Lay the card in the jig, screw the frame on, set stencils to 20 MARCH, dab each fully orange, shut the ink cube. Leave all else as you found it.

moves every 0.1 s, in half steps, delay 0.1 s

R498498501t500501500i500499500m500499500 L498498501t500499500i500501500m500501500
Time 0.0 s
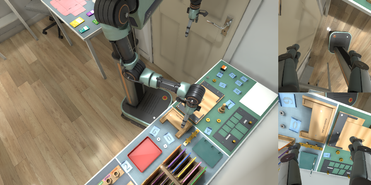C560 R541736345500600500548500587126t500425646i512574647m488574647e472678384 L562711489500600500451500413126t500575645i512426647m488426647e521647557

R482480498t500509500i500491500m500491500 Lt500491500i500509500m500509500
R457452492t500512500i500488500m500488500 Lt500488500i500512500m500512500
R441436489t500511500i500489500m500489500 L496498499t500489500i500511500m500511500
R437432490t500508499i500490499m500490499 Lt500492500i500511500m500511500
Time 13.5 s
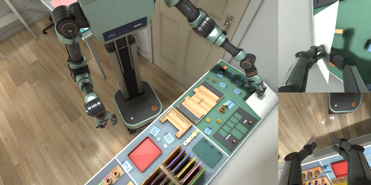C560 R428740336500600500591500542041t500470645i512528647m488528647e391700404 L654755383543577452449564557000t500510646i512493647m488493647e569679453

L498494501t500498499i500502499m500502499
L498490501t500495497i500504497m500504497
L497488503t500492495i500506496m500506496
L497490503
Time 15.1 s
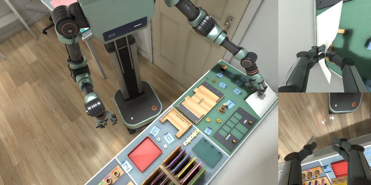C560 R428740336500600500591500542041t500470645i512528647m488528647e391700404 L654752383543577452449564557000t500508645i512495646m488495646e569679455

hold
L493464505497500499500
L486430509497500497500
L470412512497500497500
L453408510
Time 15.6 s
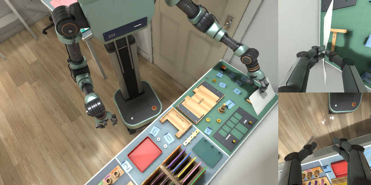C560 R428740336500600500591500542041t500470645i512528647m488528647e391700404 L652740384544575451450566556000t500508645i512495646m488495646e570678467

L441408508
L434410506
L425420505
L417434504
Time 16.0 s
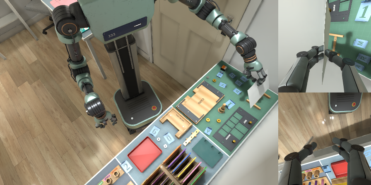C560 R428740336500600500591500542041t500470645i512528647m488528647e391700404 L638722386545575451450566556000t500508645i512495646m488495646e574668484

L404456504
L395476503
L393490503
L393496503
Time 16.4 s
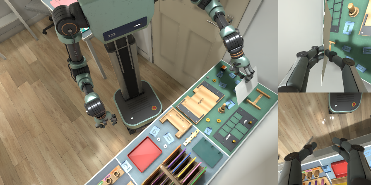C560 R428740336500600500591500542041t500470645i512528647m488528647e391700404 L616716386545575451450567555000t500508645i512495646m488495646e575662492

L393498503
L391500502
L394504499499500498500
L396512494
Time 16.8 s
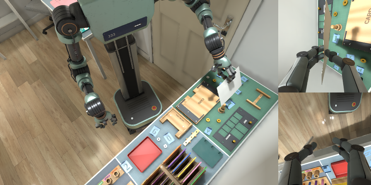C560 R428740336500600500591500542041t500470645i512528647m488528647e391700404 L593716386545574450450567555000t500508645i512495646m488495646e561676494

L409522487
L420530483497502499500
L430536480
L438536481497500499500
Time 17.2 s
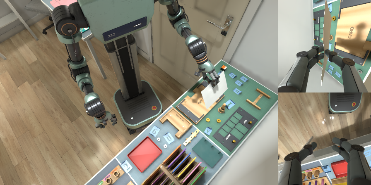C560 R428740336500600500591500542041t500470645i512528647m488528647e391700404 L576723383546573449451568555000t500508645i512495646m488495646e530695488

L446532485
L456524488497500499500
L472514493
hold
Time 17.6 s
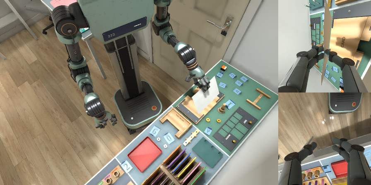C560 R428740336500600500591500542041t500470645i512528647m488528647e391700404 L567728380546572449452569554000t500508645i512495646m488495646e510698482

hold
hold
hold
hold
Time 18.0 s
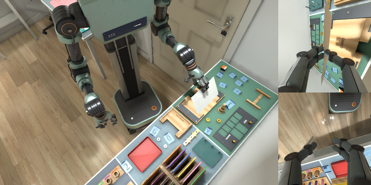C560 R428740336500600500591500542041t500470645i512528647m488528647e391700404 L567728380546572448452569554000t500508645i512495646m488495646e509698482

hold
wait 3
L501500502
hold
L501500504
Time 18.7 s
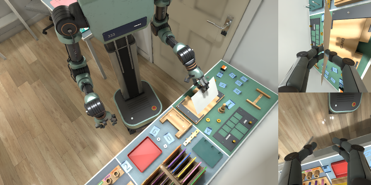C560 R428740336500600500591500542041t500470645i512528647m488528647e391700404 L567729380546572448452569554000t500508645i512495646m488495646e510698482

hold
hold
hold
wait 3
L499524503
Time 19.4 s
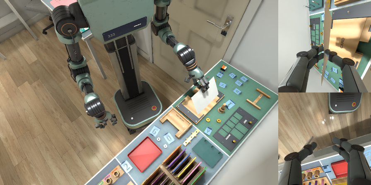C560 R428740336500600500591500542041t500470645i512528647m488528647e391700404 L567729380546572448452569554000t500508645i512495646m488495646e510698483

L495550504
L489558510499500498500
L485556518
L482554521
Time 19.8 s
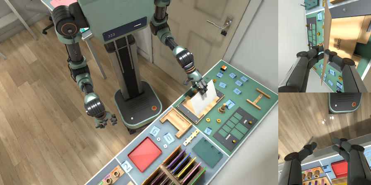C560 R428740336500600500591500542041t500470645i512528647m488528647e391700404 L566739381547572448452570554000t500508645i512495646m488495646e506697485

L483554523
L483548519
L488538515
L498520511
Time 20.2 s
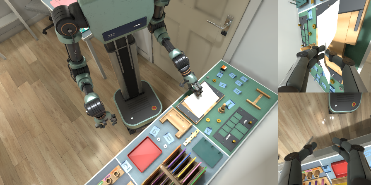C560 R428740336500600500591500542041t500470645i512528647m488528647e391700404 L562750385547572448452570553000t500508645i512495646m488495646e502696487

L506506511
L506498506
L504498501
L503498497
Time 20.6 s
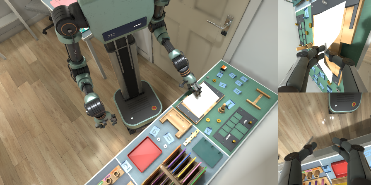C560 R428740336500600500591500542041t500470645i512528647m488528647e391700404 L563752386547572448452570553000t500508645i512495646m488495646e504696488

L502498495
hold
hold
hold
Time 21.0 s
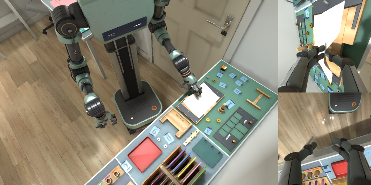C560 R428740336500600500591500542041t500470645i512528647m488528647e391700404 L563752385547572448452570554000t500508645i512495646m488495646e504696487

L500500500t500497499i500503499m500503499
Lt500500499i500501500m500501500
L500502500t500502500i500498500m500498500
L499506503t500503500i500497500m500497500
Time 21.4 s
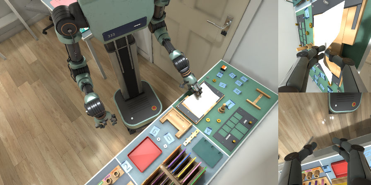C560 R428740336500600500591500542041t500470645i512528647m488528647e391700404 L563752385547572448452570553000t500509645i512494647m488494647e504696487

L499508503t500503500i500496500m500496500
L496508506t500508500i500491500m500491500
L489508512t500510500i500489500m500489500
L480512522t500507501
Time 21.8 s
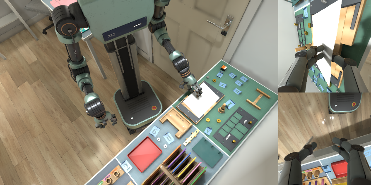C560 R428740336500600500591500542041t500470645i512528647m488528647e391700404 L563754386547572448452570553009t500515645i512488647m488488647e503696487

L479518524
L480520522
L481518524
L481512524
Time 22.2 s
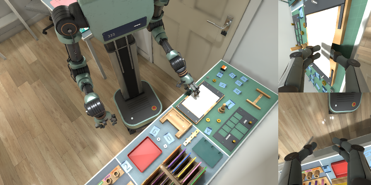C560 R428740336500600500591500542041t500470645i512528647m488528647e391700404 L559758390547572448452570553021t500520646i512481647m488481647e499694490

L488506515
L496500506
hold
hold
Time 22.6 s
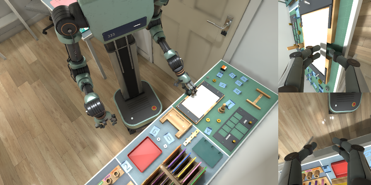C560 R428740336500600500591500542041t500470645i512528647m488528647e391700404 L556759393547572448452570553021t500520646i512481647m488481647e497693492

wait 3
R501494502 L501494502
R501482502e500486500 L501484502e502486499
R501468502e500468500 L501468502e502468499
R498454501e499458498 L499454503e500458500
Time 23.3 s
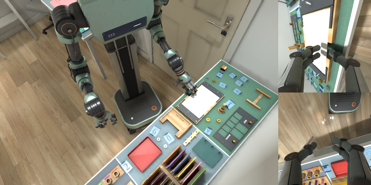C560 R428738336500600500591500542041t500470645i512528647m488528647e391697404 L557757393547572448452570553021t500520646i512481647m488481647e497690492

R499446503e499458496 L499446503e499456503
R499450503e499458498 L499452503e500458500
R501458502e500458500 L500458500e502460499
R500458500e500458500 L500458500e502460499
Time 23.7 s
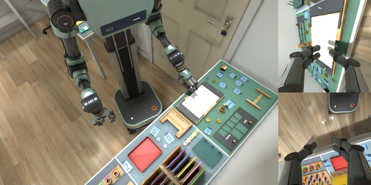C560 R428727336500600500591500542041t500470645i512528647m488528647e391687404 L556747393547572448452570554021t500520646i512481647m488481647e497681492

R500458500e500458500 L500458500e500458500
R499458503e500458500 L499458503e500458500
R499464503e501458502 L499462503e502460499
R499478503e501468504 L499478503e503468497
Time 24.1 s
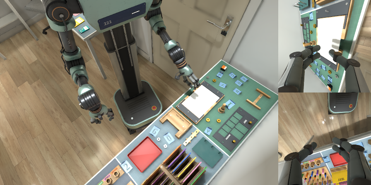C560 R428718336500600500591500542041t500470645i512528647m488528647e391678404 L556737393547572448452570553021t500520646i512481647m488481647e497672492

hold
R501498502
hold
hold
